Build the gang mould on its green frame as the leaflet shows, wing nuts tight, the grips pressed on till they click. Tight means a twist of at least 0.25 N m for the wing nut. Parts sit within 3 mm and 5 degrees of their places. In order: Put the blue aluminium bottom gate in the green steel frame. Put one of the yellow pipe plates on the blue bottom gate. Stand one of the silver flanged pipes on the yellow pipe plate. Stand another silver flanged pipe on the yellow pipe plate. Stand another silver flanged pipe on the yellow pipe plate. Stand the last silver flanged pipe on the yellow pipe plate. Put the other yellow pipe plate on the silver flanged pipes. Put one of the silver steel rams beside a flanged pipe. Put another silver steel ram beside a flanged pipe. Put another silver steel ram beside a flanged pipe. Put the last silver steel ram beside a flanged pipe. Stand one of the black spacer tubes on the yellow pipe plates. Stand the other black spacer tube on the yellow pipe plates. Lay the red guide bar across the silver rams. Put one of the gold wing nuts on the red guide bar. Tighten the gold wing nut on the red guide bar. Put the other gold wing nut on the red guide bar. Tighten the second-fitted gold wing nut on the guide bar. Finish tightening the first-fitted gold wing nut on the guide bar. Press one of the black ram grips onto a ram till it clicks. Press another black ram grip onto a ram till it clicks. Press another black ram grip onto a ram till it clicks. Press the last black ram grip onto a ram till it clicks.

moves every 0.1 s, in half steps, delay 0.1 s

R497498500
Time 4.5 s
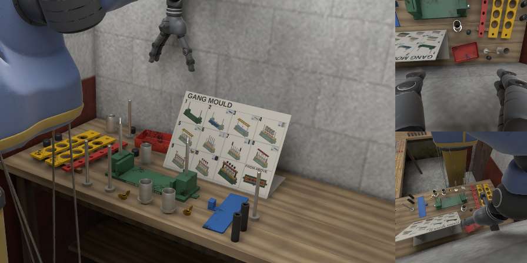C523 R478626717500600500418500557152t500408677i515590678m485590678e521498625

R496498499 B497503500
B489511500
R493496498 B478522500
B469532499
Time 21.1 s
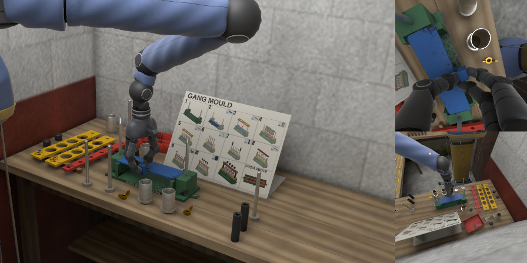C523 R460691626502600502420503440000t500487675i515520677m485499674e521550555

hold
hold
R499496501t500511495i500485494m500499499
Rt500501500i500499500m500499500
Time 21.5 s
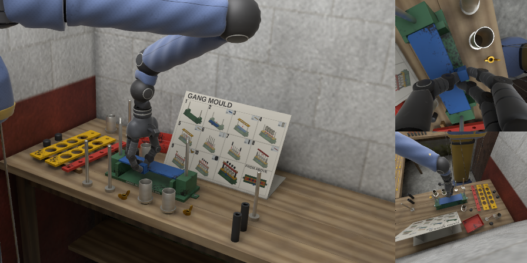C523 R460691627502600502420503440000t500487675i515520677m485500674e521550556

Rt500498500i500501500m500501500
Rt500497500i500502500m500503500
Rt500496500i500502500m500504500
Rt500492500i500506499m500515501
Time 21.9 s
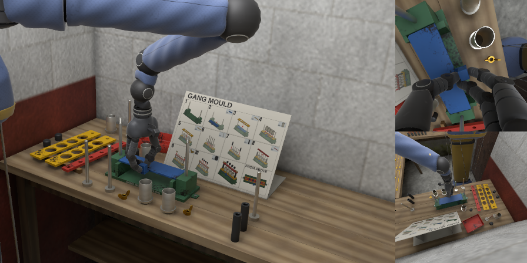C523 R460691627502600502420503440004t500486676i515524678m485501674e521550556

Rt500483501i500516500m500530503
Rt500476501i500525499m500542502
Rt500478501i500521500m500531502
Ri500510500m500517501
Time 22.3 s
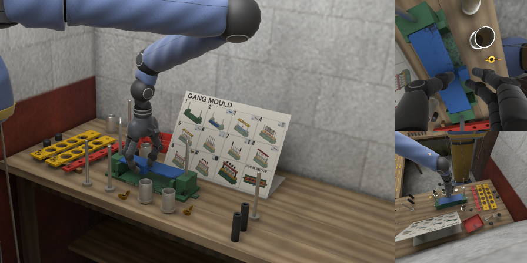C523 R460691627502600502420503440039t500470677i515537678m485527677e521550555

Rt500493500i500499500
Ri500495501
R497482503i500496500
R498454507499498499500
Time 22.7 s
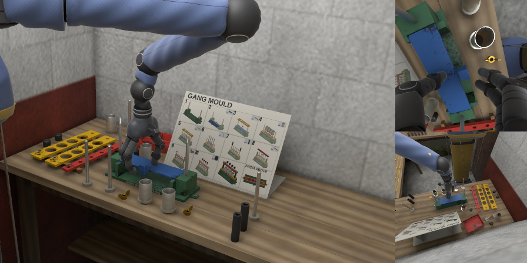C523 R460691627502600502420503440066t500456677i515546678m485544678e521550555

R502434531499484499500
R506436569499464499500e491454542
R506454603497448500500e481462575
R501478619496440499500
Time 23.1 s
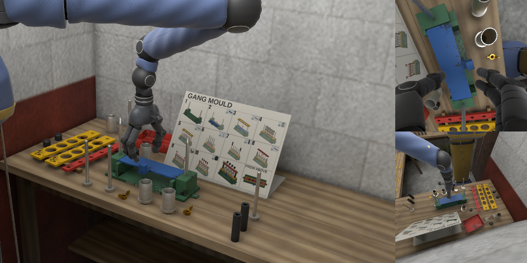C523 R461681634502600503428503430065t500455677i515543678m485544678e520543559

R494494623499438499500
R484502621499438499500e459492601
R470506618500438500500
R453512613501438499500
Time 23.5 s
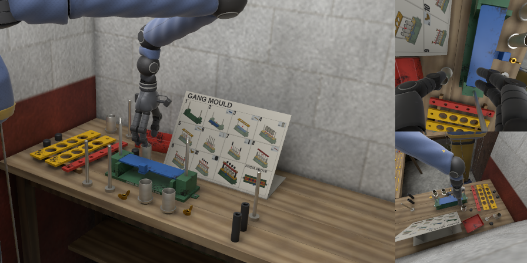C523 R461679659501600501465501406066t500455677i515543678m485544678e513540580

R437518601501438499500
R420518590501440499500e432502605
R406522575501440499500
R395522561501440499500
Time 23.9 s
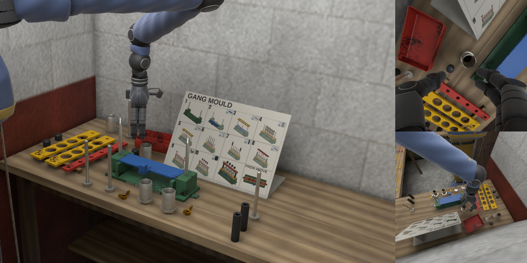C523 R449683681501600500510500400066t500455677i515543678m485544678e500540603

R386526544500440500500
R384526530500440500500
R380530520500440500500e426514575
R381528513500442500500
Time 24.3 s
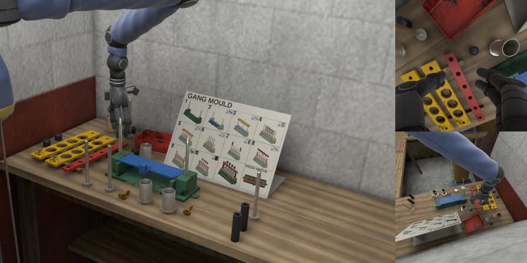C523 R426689691500600500551500414066t500455677i515543678m485544678e484542622

R392524504500448500500
R415518499501458501500
R445514495501474501500
R475506497501488501500
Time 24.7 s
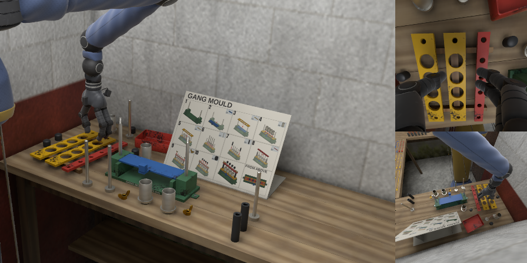C523 R405694693500600500579500439066t500455677i515543678m485544678e470544634

hold
R500498500
hold
R497508500t500502500i500498500m500498500
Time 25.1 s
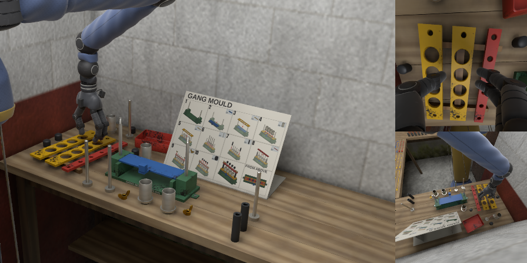C523 R402695693500600501583501444066t500455677i515543678m485544678e469545635

R496528499499502499500t500506499i500496500m500496500
R497540497t500502500i500499500m500499500
R500542500t500499500
R497536500
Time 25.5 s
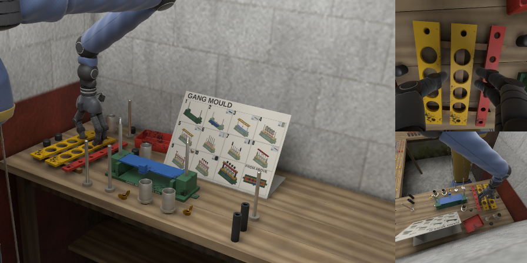C523 R402700693500600500582500443060t500459676i515541678m485541678e468548636

R497530500
R497518500
R496508499
hold
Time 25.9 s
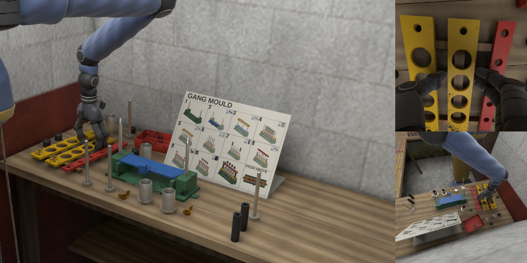C523 R402707693500600500582500443063t500456677i515542678m485542678e467554636

hold
R497498500
Rt500505500i500495500m500495500
hold
Rt500505500i500495500m500495500
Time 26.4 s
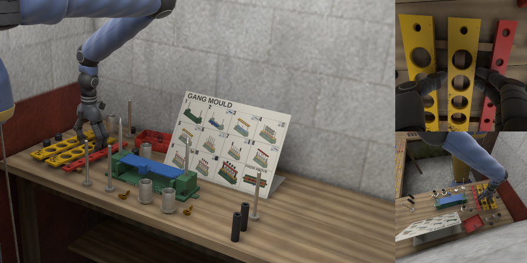C523 R402707693500600500582500443062t500457677i515542678m485542678e467554636

Rt500505500i500495500m500495500
Rt500505499i500496499m500496499
Rt500516496i500488498m500489498
Rt500526492i500481495m500481495
Rt500528491i500479495m500479495
R499486499t500528491i500478494m500478494
R500466497
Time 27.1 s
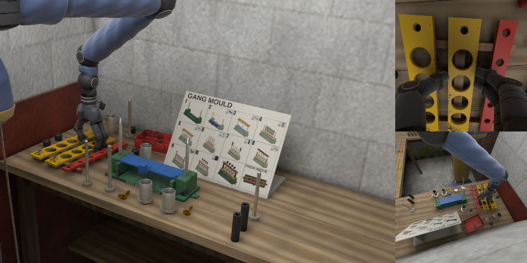C523 R402707693500600500582500443052t500463676i515537678m485537678e466554636

R510438493500506500500i500477494
R526412483499516501500
R550398474499526501500e561432454
R570404465499534501500
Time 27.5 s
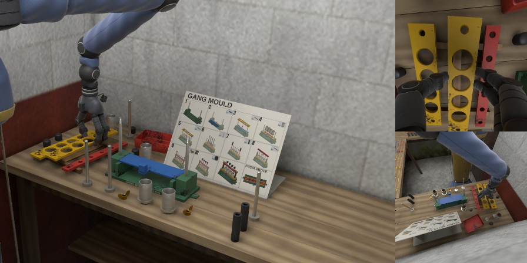C523 R404696691500600500579500439051t500463676i515537678m485537678e471546633

R585414461499540501500
R594426459499544501500
R598430460499546501500
R601436460497548503500e570466412
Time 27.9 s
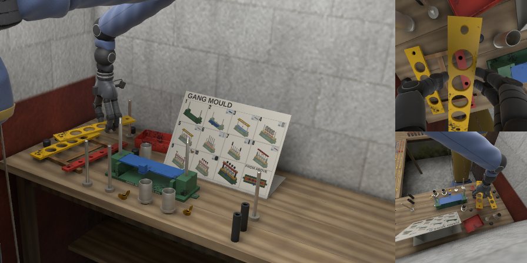C523 R421679684499600501559501419051t500463676i515537678m485537678e488534618

R602442459497550503500e566468408
R605446459499550501500e563476405
R605450453499552501500e559484403
R607452449499552501500e555486402
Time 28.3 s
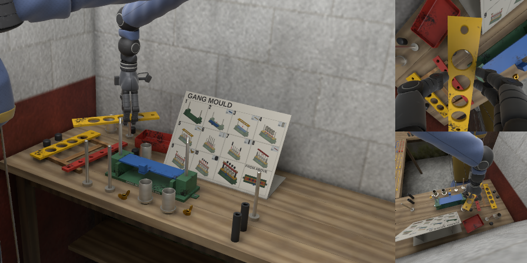C523 R443667675498600501527502404051t500463676i515537678m485537678e502528598

R603458442497552503500e552492396
R598460438497552503500e548488392
R593464429499552501500e542492392
R586466419499552501500e538494387
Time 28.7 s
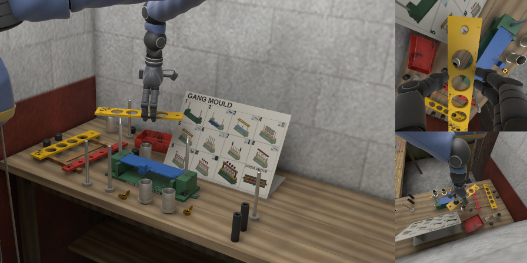C523 R466658663497600501489501401051t500463676i515537678m485537678e514524576

R570474423499546501500
R549484436499534501500
R529492455497524500500
R514496475497514500500
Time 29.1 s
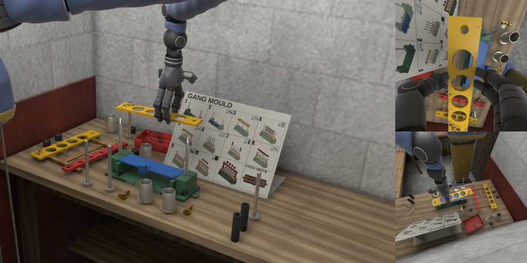C523 R481654648496600502458501409051t500463676i515537678m485537678e520524554

R504498490499506501500
R500498494
hold
hold
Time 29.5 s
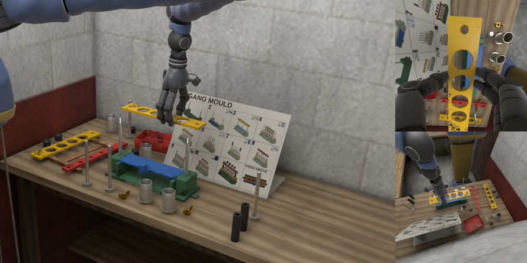C523 R484654644496600501451499413051t500463676i515537678m485537678e521524550

hold
hold
R496496501
hold
hold
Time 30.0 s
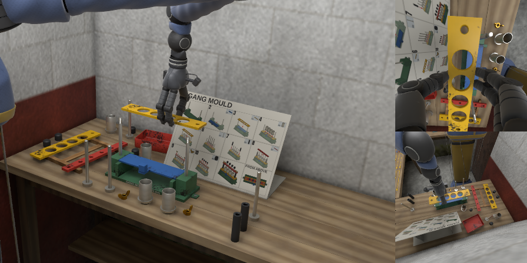C523 R484654644496600501452499412051t500463676i515537678m485537678e521524550

R496496499
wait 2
R485500479
R474504459
R467508446e509510461
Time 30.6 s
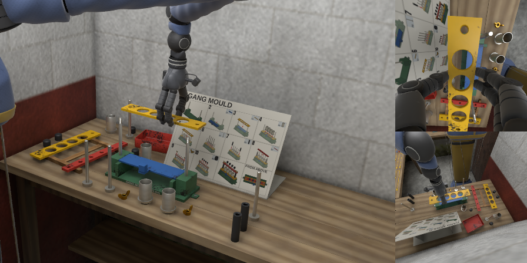C523 R483654643496600501452499413051t500463676i515537678m485537678e522525549

R470506449501502501500e506508463
R475504460
R482502476
R490508490
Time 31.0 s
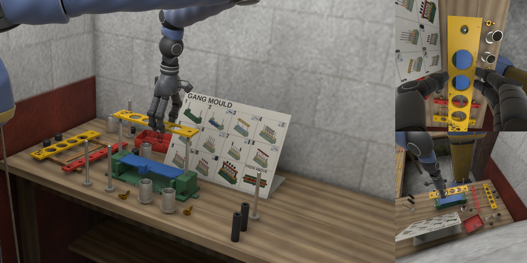C523 R477656633496600502451500413051t500463676i515537678m485537678e523526542

R494516497
R497522500
R499520499
R499510499
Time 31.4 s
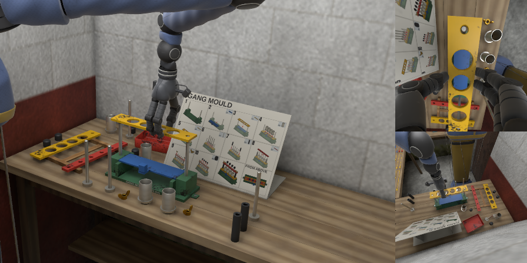C523 R476660632496600502451499413051t500463676i515537678m485537678e523528542

hold
hold
hold
R497510500
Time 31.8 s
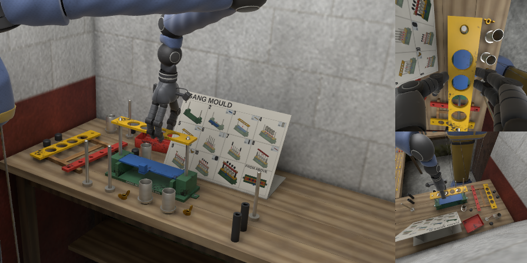C523 R477662631496600502451499413051t500463676i515537678m485537678e523529542

R497526500e500516508
R496540499e500524511
R497546500501498501500e500528508
R497554497e498534510
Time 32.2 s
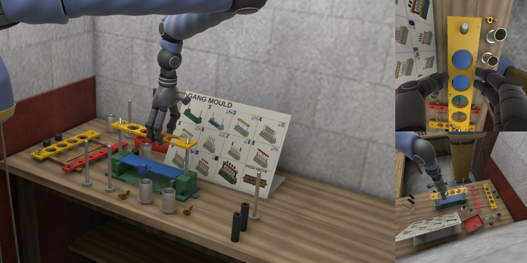C523 R477667632496600502451499413051t500463676i515537678m485537678e523532544

R497552500
R496550499
R496550499
R496550499
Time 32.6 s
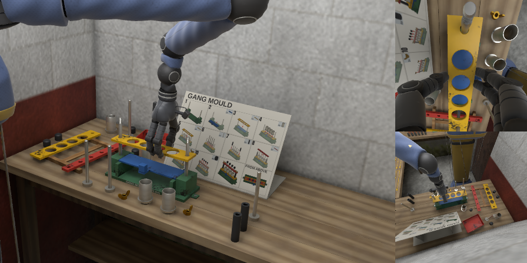C523 R477679632495600502452499412051t500463676i515537678m485537678e523538547

R496550499
R497542500
R497534497
R497518500
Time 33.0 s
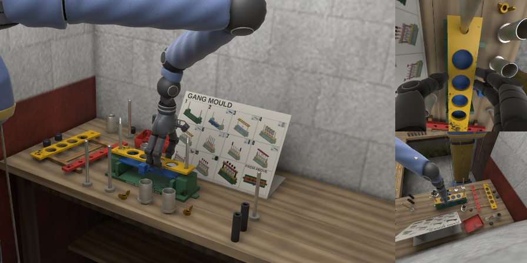C523 R476690631495600502452499413051t500463676i515537678m485537678e523545549

hold
hold
R497500500500498500500t500521494i500484497m500483496
Rt500507498i500494499m500494499
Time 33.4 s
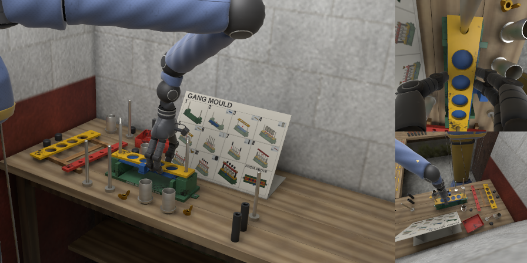C523 R476693631495600501452499413051t500463676i515537677m485537678e523547550

Rt500499500i500501500m500501500
Rt500498500i500502500m500502500
Rt500497500i500503500m500503500
Rt500497500i500504501m500504500
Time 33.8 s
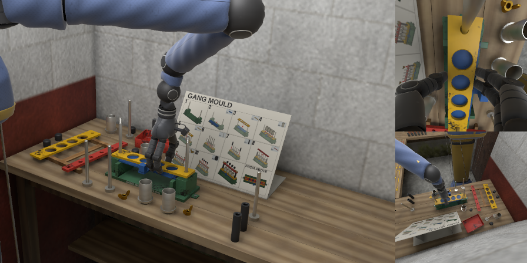C523 R476693632495600501452498412055t500460676i515538677m485539678e522547551

Rt500493500i500508501m500506500
Ri500509501
hold
Ri500501500m500502500
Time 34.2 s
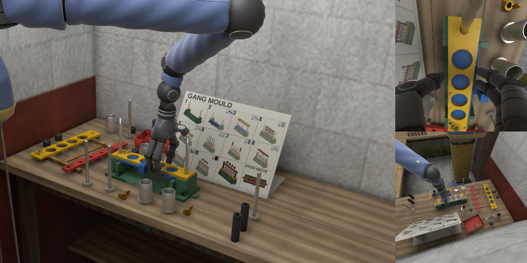C523 R476693631495600501452499412067t500454676i515545678m485544678e523547550

R497492497
R494468494i500498500e502480493
R490442484
R478436454500502497500
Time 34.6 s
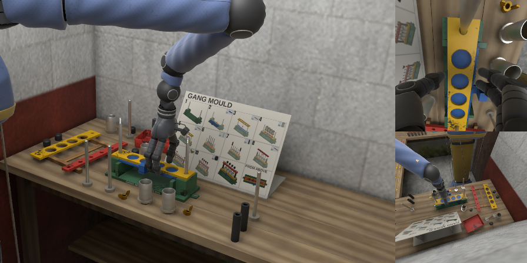C523 R476691631495600501452499412070t500453676i515546678m485545678e523545549

R464448420499502496500
R457478399497500494500e508492442
R457502396497500494500e508504448
R463520416e505518456
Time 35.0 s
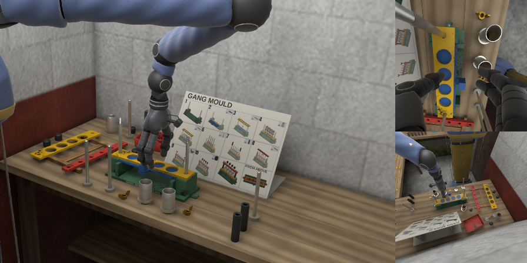C523 R471681617498600502452500412070t500453676i515546678m485545678e524540538

R474522442497500497500e503532463
R485516470e503528477
hold
hold
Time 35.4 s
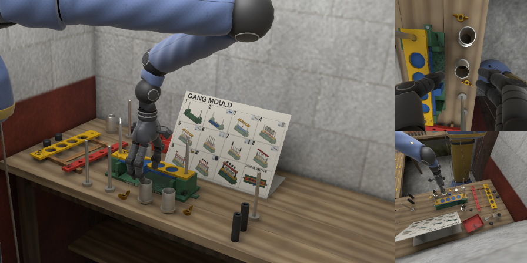C523 R465685604500600501452501413070t500453676i515546678m485545678e525544532

R497494500
hold
hold
R499498499
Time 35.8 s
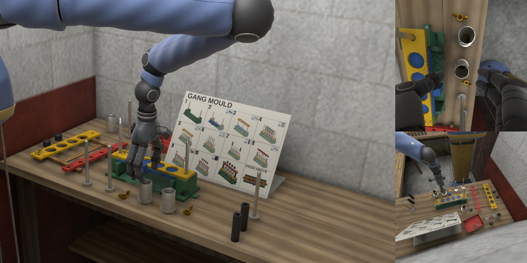C523 R465685603500600500452500413070t500453676i515546678m485545678e525545532

R499498499
hold
hold
R496518501t500505500i500495500m500495500
R496540501
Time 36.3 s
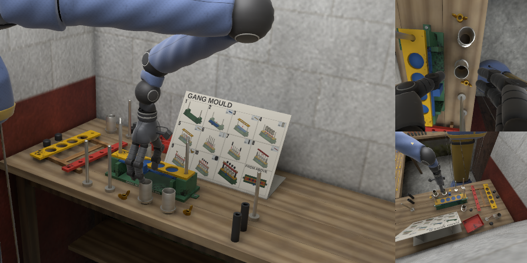C523 R465685603500600500452500413070t500453676i515546678m485545678e525545532

R496550501500498500500i500495500m500495500
R497544500t500501500i500499500m500499500
R497534500t500507499i500495499m500495499
R499526499t500503500i500497500m500498500
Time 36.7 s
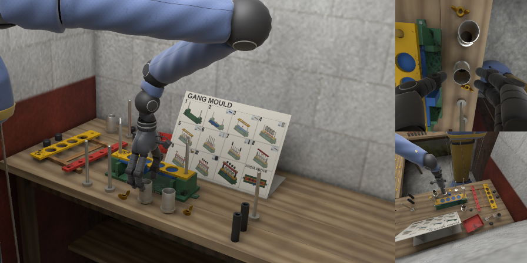C523 R465695604500600500452500412061t500457676i515541678m485541678e525551534

R497514497t500507499i500494499m500495499
R496504499t500499501i500500501m500500501
hold
hold
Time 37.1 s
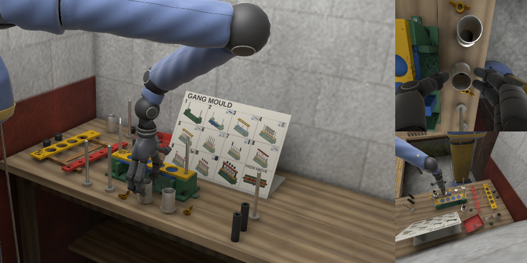C523 R465699604500600500452500412053t500462676i515537678m485538678e524553535

hold
hold
R499496501
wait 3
Rt500509500i500491500m500491500
Rt500512500i500487500m500487500
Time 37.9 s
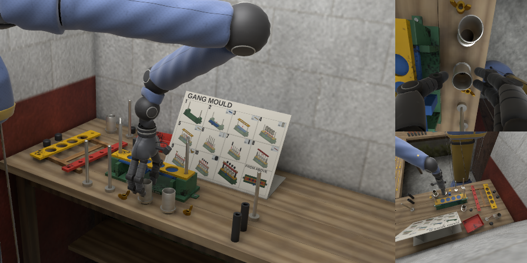C523 R465698604500600500452500412056t500460677i515539679m485539678e524553535

Rt500512500i500487500m500487500
Rt500503499i500497499m500497499
Rt500510496i500492497m500492497
Rt500520492i500485494m500485494
